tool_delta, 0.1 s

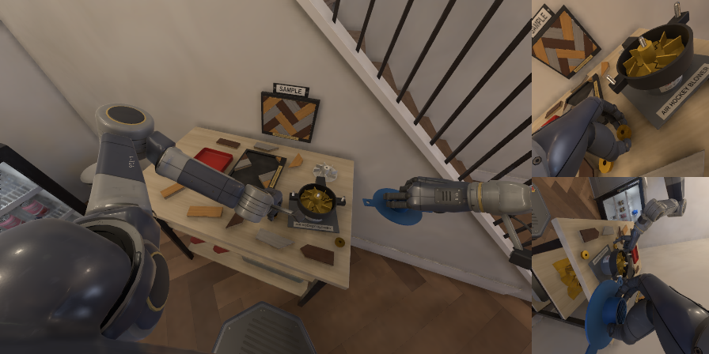R 369 400 279, 8 82 57, -99 0 13, 45, tips 15 15 124, 24 74 125, 6 75 125, -10 43 56, -22 42 51. L 25 537 327, 0 100 0, -35 0 -94, 22, tips 16 -28 124, 24 -64 125, 6 -65 126, -10 -43 56, -22 -42 51. Base. Head 20 47. Camera 557, 0 73 68, 100 0 0

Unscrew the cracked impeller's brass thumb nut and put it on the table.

R500500500500500500485t501523495i499488497m500489497r500500500l501499501 L499499502500500500499t500501500i500499500m500499500r500501499l500500500 B500500500 E499500
